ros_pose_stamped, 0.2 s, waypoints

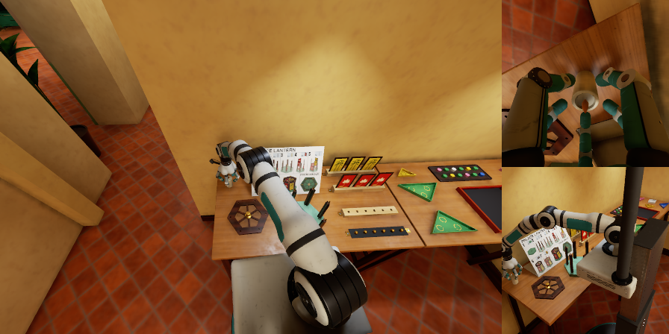R 717 223 894, 0 0 -100, 13 -99 0, 57, tips 0 -37 147, 35 -12 147, 21 29 146, -21 30 147, -35 -12 147. Base. Camera 21 179 1816, 64 -9 -76, -13 -99 0
pose: {position: {x: 0.7171, y: 0.2234, z: 0.8943}, orientation: {x: 0.998, y: 0.064, z: 0.000, w: 0.001}}
gripper: {position: 0.0572}
thumb: {thumb_x: 0.0000, thumb_y: -0.0366, thumb_z: 0.1467}
index: {index_x: 0.0353, index_y: -0.0115, index_z: 0.1470}
middle: {middle_x: 0.0214, middle_y: 0.0295, middle_z: 0.1465}
ring: {ring_x: -0.0214, ring_y: 0.0299, ring_z: 0.1465}
little: {little_x: -0.0351, little_y: -0.0118, little_z: 0.1470}
base: {forward: 0.0000, left: 0.0000, turn_left: 0.000}

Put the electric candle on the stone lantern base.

pose: {position: {x: 0.7174, y: 0.2234, z: 0.8908}, orientation: {x: 0.998, y: 0.064, z: 0.001, w: 0.001}}
gripper: {position: 0.0574}
thumb: {thumb_x: 0.0000, thumb_y: -0.0365, thumb_z: 0.1470}
index: {index_x: 0.0350, index_y: -0.0115, index_z: 0.1469}
middle: {middle_x: 0.0216, middle_y: 0.0297, middle_z: 0.1466}
ring: {ring_x: -0.0211, ring_y: 0.0301, ring_z: 0.1467}
little: {little_x: -0.0348, little_y: -0.0118, little_z: 0.1469}
base: {forward: 0.0002, left: 0.0005, turn_left: 0.001}
